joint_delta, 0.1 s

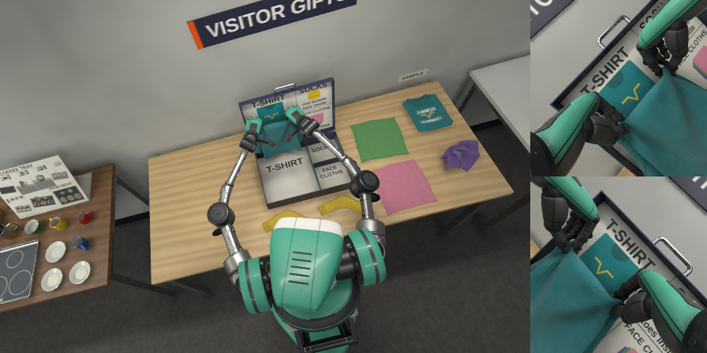R joints 91 22 -63 57 51 -43 13, 795 -107 1061, 47 6 -88, 82 34 46, 2, tips 11 37 124, 22 50 126, 5 56 127, -13 48 122, -27 49 109. L joints 102 18 -86 55 -120 36 -153, 791 45 1064, 48 -8 -88, -81 36 -47, 1, tips 20 -38 125, 22 -56 127, 4 -53 125, -13 -47 122, -28 -49 109. Torso joints 219. Base. Camera -155 25 2270, 48 4 -87, -21 -97 -16

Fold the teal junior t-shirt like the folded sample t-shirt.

R487517499534486496520498t508533485i496481491m500488494r500500500l499501500 L496516495534474503532499t499468484i497524489m500506497r500500500l500499500 B500500500
